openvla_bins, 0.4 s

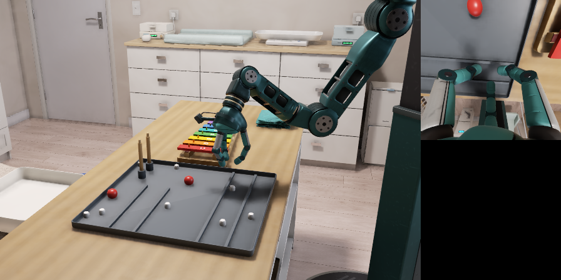R 55 56 1268, -1 94 34, 66 -25 70, 33, tips 0 -29 152, 20 11 152, -20 12 152. Base. Camera 1366, 0 -93 -35

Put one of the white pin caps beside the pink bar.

135 153 108 130 138 131 45 128 129 127 126 126 128 129 127 127 128 128 128
